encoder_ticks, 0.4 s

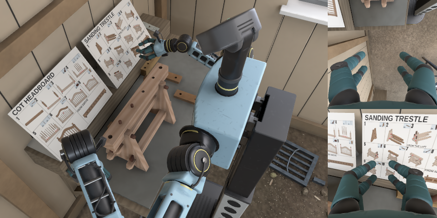R joints -14 28 17 123 46 -45 77, 532 -332 284, 91 20 -36, 21 -98 1, 26, tips 19 -21 131, 19 21 131, -19 21 131, -19 -21 131. L joints 133 97 -107 131 101 -107 35, 334 360 395, 10 -1 -99, -99 3 -10, 72, tips 19 44 131, 19 -44 131, -19 -44 131, -19 44 131. Torso joints 815. Base. Camera -14 578 1201, 26 -55 -80, -91 -42 0
1891,2372,2241,3449,2574,1538,2927,26,19,-21,131,19,21,131,-19,21,131,-19,-21,131,3560,3147,827,3539,3192,831,2445,72,19,44,131,19,-44,131,-19,-44,131,-19,44,131,815,0,0,2048

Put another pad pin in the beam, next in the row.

1910,2169,2270,3348,2279,1633,3001,25,19,-21,131,19,21,131,-19,21,131,-19,-21,131,3559,3146,827,3538,3191,832,2444,73,19,44,131,19,-45,131,-19,-44,131,-19,45,130,815,0,0,2048
